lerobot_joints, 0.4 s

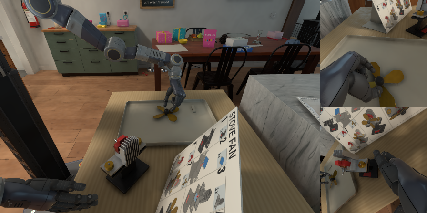R joints 42 12 -30 85 60 -81 31, 472 -114 124, -16 94 -29, 84 -3 -54, 29, tips 55 104 74, 27 143 97, 4 154 102, -18 145 97, -40 123 85. L joints 42 54 -23 19 66 -83 -64, 538 371 45, -25 -43 -87, -87 49 0, 23, tips 14 -21 124, 15 -74 125, 6 -43 74, -10 -40 66, -21 -39 59. Torso joints 662. Base. Camera 801 -249 497, -37 74 -56, 90 45 -1
{"right_j1.pos": 42.2, "right_j2.pos": 12.4, "right_j3.pos": -29.6, "right_j4.pos": 84.8, "right_j5.pos": 60.5, "right_j6.pos": -81.0, "right_j7.pos": 31.2, "right_grip.pos": 31, "right_thumb_x.pos": 55.4, "right_thumb_y.pos": 103.9, "right_thumb_z.pos": 74.2, "right_index_x.pos": 26.7, "right_index_y.pos": 143.2, "right_index_z.pos": 96.5, "right_middle_x.pos": 4.2, "right_middle_y.pos": 153.5, "right_middle_z.pos": 101.7, "right_ring_x.pos": -17.8, "right_ring_y.pos": 144.8, "right_ring_z.pos": 97.4, "right_little_x.pos": -40.2, "right_little_y.pos": 122.6, "right_little_z.pos": 84.7, "left_j1.pos": 41.7, "left_j2.pos": 54.1, "left_j3.pos": -22.9, "left_j4.pos": 19.4, "left_j5.pos": 65.6, "left_j6.pos": -82.7, "left_j7.pos": -63.9, "left_grip.pos": 24, "left_thumb_x.pos": 14.4, "left_thumb_y.pos": -20.6, "left_thumb_z.pos": 124.0, "left_index_x.pos": 14.8, "left_index_y.pos": -73.8, "left_index_z.pos": 125.5, "left_middle_x.pos": 6.3, "left_middle_y.pos": -43.5, "left_middle_z.pos": 73.9, "left_ring_x.pos": -10.1, "left_ring_y.pos": -40.0, "left_ring_z.pos": 66.0, "left_little_x.pos": -21.2, "left_little_y.pos": -39.3, "left_little_z.pos": 59.3, "t1.pos": 662.1, "forward.pos": 0.0, "left.pos": 0.0, "turn_left.pos": 0.0}

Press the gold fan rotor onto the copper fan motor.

{"right_j1.pos": 42.2, "right_j2.pos": 12.4, "right_j3.pos": -29.6, "right_j4.pos": 84.8, "right_j5.pos": 60.5, "right_j6.pos": -81.0, "right_j7.pos": 31.2, "right_grip.pos": 31, "right_thumb_x.pos": 55.2, "right_thumb_y.pos": 104.2, "right_thumb_z.pos": 74.6, "right_index_x.pos": 26.6, "right_index_y.pos": 143.9, "right_index_z.pos": 96.3, "right_middle_x.pos": 4.1, "right_middle_y.pos": 153.7, "right_middle_z.pos": 101.5, "right_ring_x.pos": -17.8, "right_ring_y.pos": 144.9, "right_ring_z.pos": 97.3, "right_little_x.pos": -40.3, "right_little_y.pos": 122.6, "right_little_z.pos": 84.6, "left_j1.pos": 41.3, "left_j2.pos": 52.5, "left_j3.pos": -22.4, "left_j4.pos": 18.7, "left_j5.pos": 65.8, "left_j6.pos": -81.2, "left_j7.pos": -65.5, "left_grip.pos": 16, "left_thumb_x.pos": 14.4, "left_thumb_y.pos": -25.2, "left_thumb_z.pos": 124.5, "left_index_x.pos": 14.8, "left_index_y.pos": -65.7, "left_index_z.pos": 125.5, "left_middle_x.pos": 6.2, "left_middle_y.pos": -43.6, "left_middle_z.pos": 74.1, "left_ring_x.pos": -10.2, "left_ring_y.pos": -39.9, "left_ring_z.pos": 66.0, "left_little_x.pos": -21.5, "left_little_y.pos": -39.3, "left_little_z.pos": 58.7, "t1.pos": 662.2, "forward.pos": 0.0, "left.pos": 0.0, "turn_left.pos": 0.0}
